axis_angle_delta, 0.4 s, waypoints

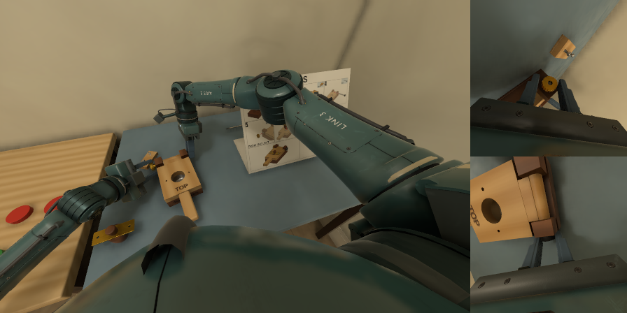R 535 10 44, -26 15 -95, 95 19 -23, 25. L 505 150 40, 75 -45 -49, 59 12 80, 35. Base. Head -18 48. Camera 104 -24 466, 64 -21 -74, -31 -95 0

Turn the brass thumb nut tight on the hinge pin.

right position: 0.0 0.0 -0.1; rotation: 0.18 -0.98 -0.01 16.0; gripper: 1.5
left position: 0.4 0.3 0.1; rotation: -0.17 0.98 0.01 35.9; gripper: 3.5
base: 0.0 0.0 0.0
head: 0.1 -0.1
